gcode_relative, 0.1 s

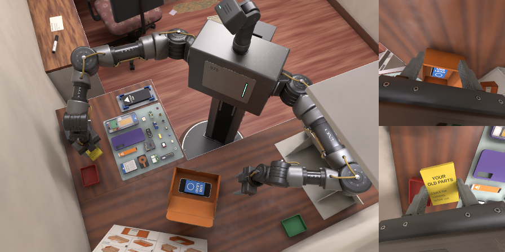R 559 -459 99, 1 0 -100, -95 32 -1, 57. L 412 212 108, 10 -36 -93, 96 28 0, 68. Base. Camera 835 136 1352, -42 -18 -89, -44 90 3

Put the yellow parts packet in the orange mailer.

T1 G91 G1 X-3.4 Y23.9 Z1.5 A0.0 B0.1 C1.8 S50.5
